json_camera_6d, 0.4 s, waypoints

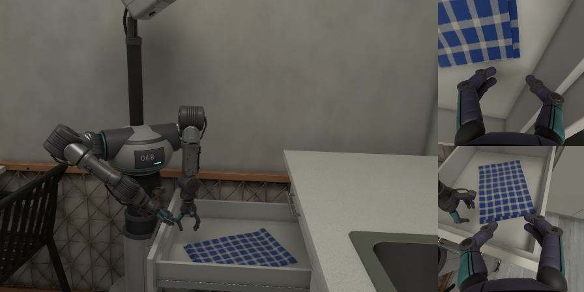R -147 221 1214, 72 57 40, 29 29 -91, 33, tips 0 -23 96, 8 22 97, -8 22 97. L -109 291 1402, -3 96 29, -98 3 -19, 37, tips 0 25 96, 8 -24 97, -8 -24 96. Camera 1382, 2 -96 -29
{"right": {"position": [-0.147, 0.221, 1.214], "rotation": [0.634, -0.772, -0.046, 0.285, 0.289, -0.914], "gripper": 0.033, "thumb": [0.000, -0.023, 0.096], "index": [0.008, 0.022, 0.097], "middle": [-0.008, 0.022, 0.097]}, "left": {"position": [-0.109, 0.291, 1.402], "rotation": [0.184, 0.289, -0.939, -0.982, 0.025, -0.185], "gripper": 0.037, "thumb": [0.000, 0.025, 0.096], "index": [0.008, -0.024, 0.097], "middle": [-0.008, -0.024, 0.096]}}

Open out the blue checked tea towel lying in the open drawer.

{"right": {"position": [-0.147, 0.221, 1.214], "rotation": [0.634, -0.772, -0.046, 0.285, 0.289, -0.914], "gripper": 0.034, "thumb": [0.000, -0.024, 0.096], "index": [0.008, 0.022, 0.097], "middle": [-0.008, 0.022, 0.097]}, "left": {"position": [-0.098, 0.297, 1.400], "rotation": [0.477, 0.272, -0.836, -0.879, 0.117, -0.463], "gripper": 0.038, "thumb": [0.000, 0.025, 0.096], "index": [0.008, -0.024, 0.097], "middle": [-0.008, -0.023, 0.096]}}
